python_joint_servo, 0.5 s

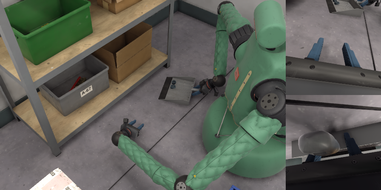R joints -34 78 -48 139 -39 -75 118, 246 -418 29, 66 -25 -70, 36 93 0, 52. L joints 45 21 -70 77 121 -72 87, 655 -128 63, -56 -76 -34, -81 59 0, 48. Torso joints 42. Camera 664 1032 1548, -2 -69 -73, -100 5 -2
right.servo_j([-0.595, 1.362, -0.835, 2.430, -0.673, -1.302, 2.056])
right.gripper.move(0.052)
left.servo_j([0.787, 0.359, -1.228, 1.344, 2.110, -1.261, 1.522])
left.gripper.move(0.048)
torso.move(0.042)

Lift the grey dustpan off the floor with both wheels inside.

right.servo_j([-0.595, 1.364, -0.834, 2.431, -0.674, -1.301, 2.059])
right.gripper.move(0.000)
